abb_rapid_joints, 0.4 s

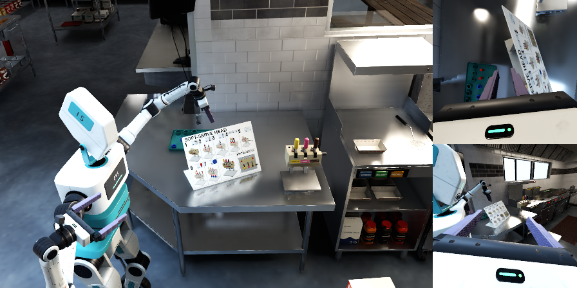R joints 20 52 58 122 -45 91 7, 273 -287 443, 43 90 -7, 87 -43 -23, 128. L joints 129 74 -97 76 78 -106 18, 454 608 311, 27 25 -93, 40 -91 -13, 34. Torso joints 381. Base. Camera 887 -1194 1397, -18 81 -56, 98 20 -4
T_ROB_R: MoveAbsJ [20.1,52.5,57.6,122.4,-44.8,91.5,6.7], vmax, fine, tool0;
T_ROB_R: g_MoveTo 128.0;
T_ROB_L: MoveAbsJ [129.4,74.1,-97.1,76.1,77.6,-106.5,17.8], vmax, fine, tool0;
T_ROB_L: g_MoveTo 33.9;
Set_torso [381.3];
Set_base [0.0,0.0,0.0];

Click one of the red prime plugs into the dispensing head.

T_ROB_L: MoveAbsJ [123.9,84.1,-97.8,77.8,73.1,-98.9,24.2], vmax, fine, tool0;
Set_base [0.2,0.0,0.0];
